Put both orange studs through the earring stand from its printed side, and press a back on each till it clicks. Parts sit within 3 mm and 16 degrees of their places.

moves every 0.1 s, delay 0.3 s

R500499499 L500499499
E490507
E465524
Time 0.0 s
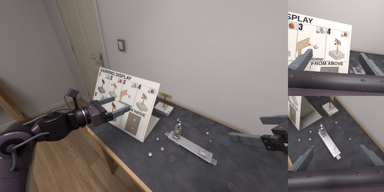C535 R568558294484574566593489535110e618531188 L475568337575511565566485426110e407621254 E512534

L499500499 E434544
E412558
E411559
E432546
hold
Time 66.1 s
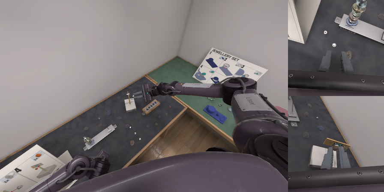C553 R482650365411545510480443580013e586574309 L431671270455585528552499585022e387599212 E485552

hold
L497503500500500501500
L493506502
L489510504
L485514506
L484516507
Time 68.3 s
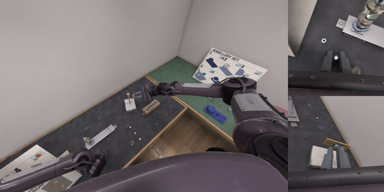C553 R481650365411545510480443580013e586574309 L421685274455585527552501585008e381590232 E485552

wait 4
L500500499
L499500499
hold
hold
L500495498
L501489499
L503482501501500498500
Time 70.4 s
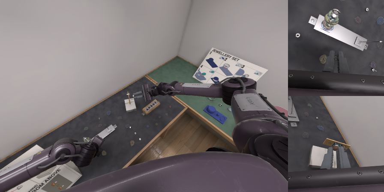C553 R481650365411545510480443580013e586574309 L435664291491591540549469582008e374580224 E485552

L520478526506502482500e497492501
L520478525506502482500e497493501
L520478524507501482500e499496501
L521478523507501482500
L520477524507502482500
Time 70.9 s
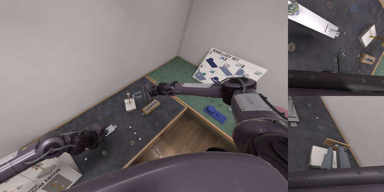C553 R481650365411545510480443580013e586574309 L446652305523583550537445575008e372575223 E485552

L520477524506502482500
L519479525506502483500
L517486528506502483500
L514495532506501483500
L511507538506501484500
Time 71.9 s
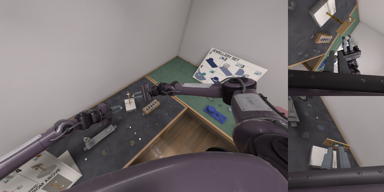C553 R481650365411545510480443580013e586574309 L463644341568540561495419558008e381589235 E485552

L501505507
L500501501
hold
hold
R500502499 L499502502
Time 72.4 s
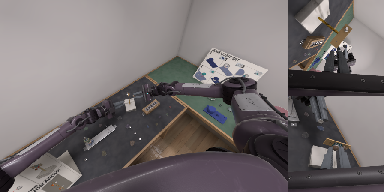C553 R481650365411545510480443580013e586574309 L464650350572531562487418556008e388595242 E485552

R500505499 L499505507
R499509498 L498509513
R498512498 L497512517501500500500
R497512498 L497512517
R496510498 L499510514
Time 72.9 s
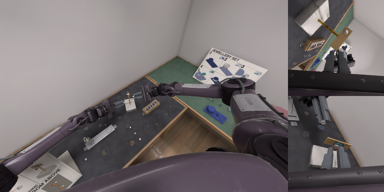C553 R481652365411545510480443580013e585575309 L464652354572531562487418556008e390596245 E485552

R496505498 L501505509
R496501497 L503502504
R497500497 L503500501
L502500500
R499499499
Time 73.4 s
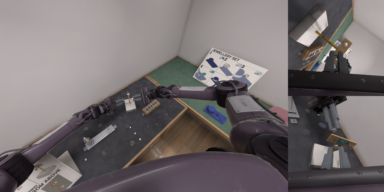C553 R479657364411545510480443580013e582578309 L464657361572531562487418555008e396598251 E485552

hold
hold
L500498498500500499500
hold
hold
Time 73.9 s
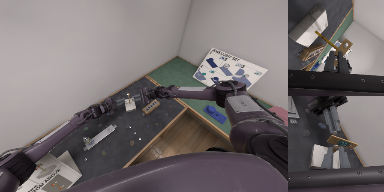C553 R479657364411545510480443580013e582578309 L464657361572531562487418555008e396599251 E485552

L500500499
hold
L501499499
R500499498
L502499499
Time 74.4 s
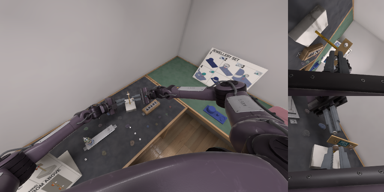C553 R479657364411545510480443580013e582578309 L464657361572530562487418555008e396599251 E485552

R499499498 L502499499
R498499498 L502499499
R497499498 L503499499
R497499498 L503499499
R496499498 L503499499
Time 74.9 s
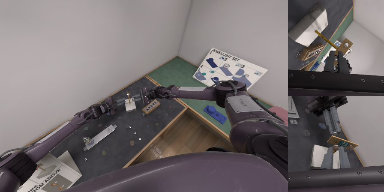C553 R478657364411545510480443580013e582578309 L465657361572530562487418555008e397599252 E485552

R495499497 L503499500
R495499497
R496499498 L502499499
R497499498
hold
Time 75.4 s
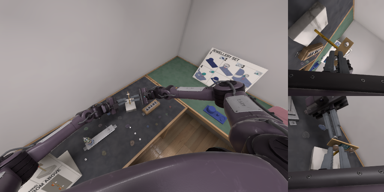C553 R476657363411545510480443580013e580579310 L467657362572530562487418555008e397599252 E485552

hold
R500499499
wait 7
L501498499
L502498499
L503499500
L504499500
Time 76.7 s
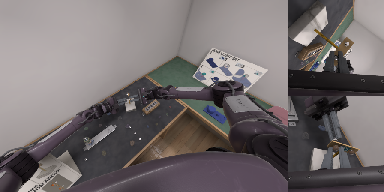C553 R475657363411545510480443580013e580579310 L467657362572530562487418555008e398599252 E485552

L504499500
L505499500
R499499498 L505499500
L505499500
R498499498 L505499500
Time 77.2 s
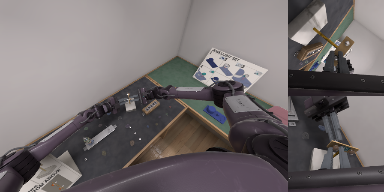C553 R475657363411545510480443580013e580579310 L470657362572530562487418555008e399600253 E485552

R496499497 L506499500
R495499497 L508499500
R493499496 L509499501
R492499496 L511499501
hold
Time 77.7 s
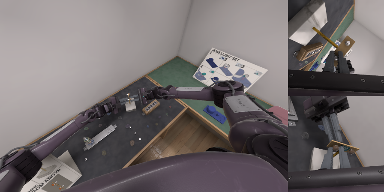C553 R475657364412545511480443580013e580579310 L470657363572531563487418555008e399600254 E485552

R491499496 L512499501
L511499501
hold
hold
L510499501
R492499495
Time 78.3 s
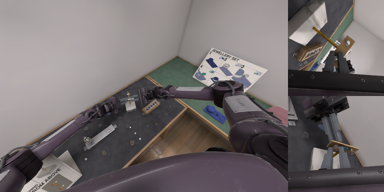C553 R475657364412546511480443580013e580579310 L470657363572531563486418555008e399600254 E485552

R493499496 L508499500
R494499496 L506499500
R496499497 L504499499
R497499497 L502499499
R499499497 L500499498
R500499498 L498499498
L498499498
R501499499 L497499498
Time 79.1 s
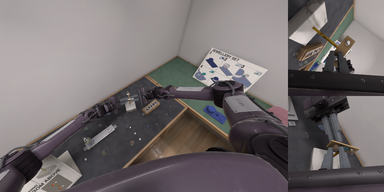C553 R475657363411545510480443580013e580579310 L470657363572530562487418555008e399600253 E485552

hold
R502499499
hold
hold
R501499499 L498499499
R500499499500500500514 L499499499500500501514
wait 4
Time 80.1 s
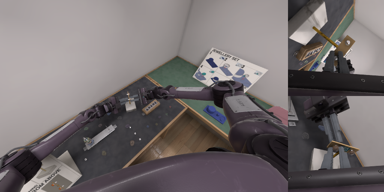C553 R475657363411545510480443580013e580579310 L470657363572531562487418555008e399600253 E485552

hold
R501499498 L500499498
R504499499 L497499498
R507499501 L493499497
R512499502500501500500 L488498495
